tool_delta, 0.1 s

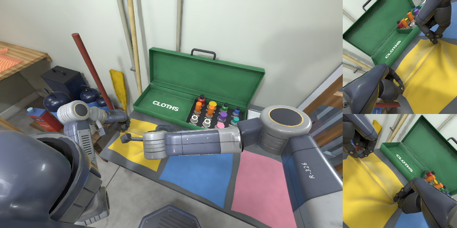R -41 543 292, 0 100 0, 12 0 99, 0, tips 15 51 119, 24 47 125, 5 36 119, -10 43 56, -22 42 51. L -219 547 362, 0 100 0, -68 0 -74, 0, tips 16 -45 122, 16 -58 123, 6 -45 63, -10 -43 56, -22 -41 51. Base. Head 22 50. Camera 588, 0 77 64, 100 0 0

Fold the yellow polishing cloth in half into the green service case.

R499499492500500500500t504518490i493484492m499495497r500500500l500500500 L500500492500500500500t500498499i501503499m500500500r500500500l500500500 B500500500
